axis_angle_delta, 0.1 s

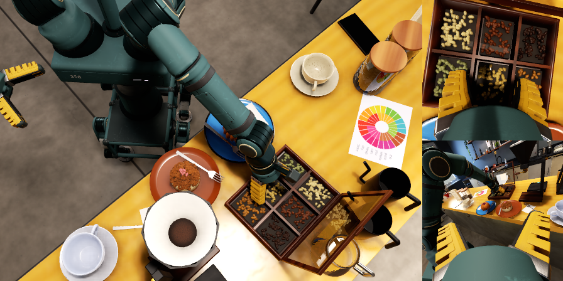R 435 -49 269, 16 97 -19, 96 -20 -21, 87. L 550 511 49, 33 35 -88, 73 -68 0, 70. Camera 798 357 1002, -36 -1 -93, -6 100 1

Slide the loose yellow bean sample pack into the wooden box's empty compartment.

right position: 0.0 0.0 0.0
left position: -0.2 -0.2 1.7; gripper: 8.7
